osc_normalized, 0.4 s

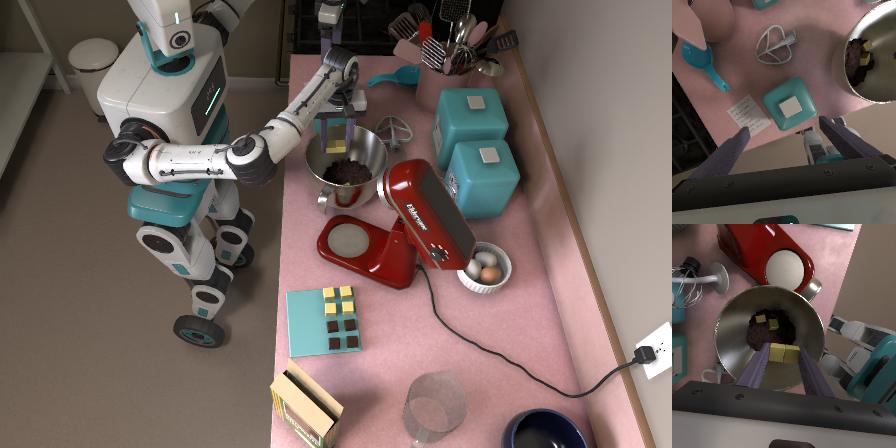R 464 14 199, -1 -1 -100, -95 -31 1, 51. L 389 288 268, 0 0 -100, 0 -100 0, 128. Base. Camera 634 -901 1186, -10 56 -82, 98 22 3

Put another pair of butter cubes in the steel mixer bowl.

[0.116, 0.250, -0.483, 0.000, 0.000, 0.000, 0.24, 0.000, 0.000, 0.000, 0.000, 0.000, 0.000, -1.00, 0.000, 0.000, 0.000]
